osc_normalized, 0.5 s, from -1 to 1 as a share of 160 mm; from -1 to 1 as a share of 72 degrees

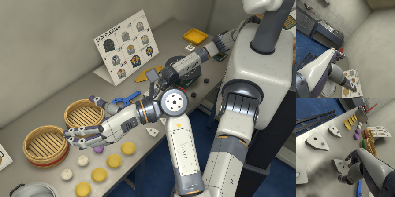R 454 -142 26, 24 -8 -97, 34 94 0, 37, tips 15 11 125, 15 82 126, 6 43 74, -10 40 66, -22 39 59. L 438 474 666, 97 -4 -22, -3 -100 4, 96, tips 15 12 123, 21 -106 124, 4 -106 125, -13 -107 122, -28 -104 102. Base. Camera 158 839 1220, 20 -64 -74, -94 -35 4

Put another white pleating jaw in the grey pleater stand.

[-0.003, 0.003, -0.037, -0.004, 0.003, -0.003, 0.31, -0.001, 0.032, 0.000, 0.000, -0.026, 0.000, 0.000, 0.000, 0.000, 0.000, 0.000, 0.000, 0.000, 0.000, 0.000, 0.000, 0.000, 0.000, 0.000, 0.000, 0.000, -1.00, 0.000, 0.000, 0.000, 0.000, 0.000, 0.000, 0.000, 0.000, 0.000, 0.000, 0.000, 0.000, 0.000, 0.000, 0.000, 0.000, 0.000, 0.000]
